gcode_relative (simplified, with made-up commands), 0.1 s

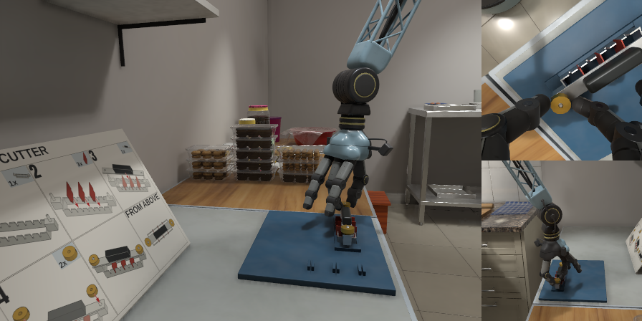R 619 -235 71, 7 2 -100, 88 48 7, 27, tips 0 -27 175, 30 100 174, 0 23 178, -30 103 173. Camera 1005 537 334, -16 -97 -19, -99 17 -2

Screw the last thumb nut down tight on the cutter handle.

G91 G1 X0.0 Y0.0 Z0.0 A-0.1 B0.0 C0.7 S28.4
